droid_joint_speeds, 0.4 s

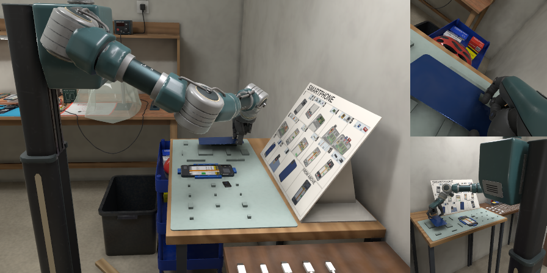R joints 61 11 -76 69 88 -59 -42, 528 147 881, -7 0 -100, 0 100 0, 29, tips 17 18 107, 16 78 108, 6 45 63, -10 43 56, -22 42 51. Torso joints 765. Base. Camera 308 -979 1306, 9 94 -33, 100 -8 2

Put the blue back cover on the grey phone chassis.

[-0.12, 0.63, 0.03, 0.58, 0.12, -0.03, -0.04, 0.86, 0.000, 0.000, 0.000, 0.000, 0.000, 0.000, 0.000, 0.000, 0.000, 0.000, 0.000, 0.000, 0.000, 0.000, 0.000, 0.003, 0.000, 0.000, 0.000]
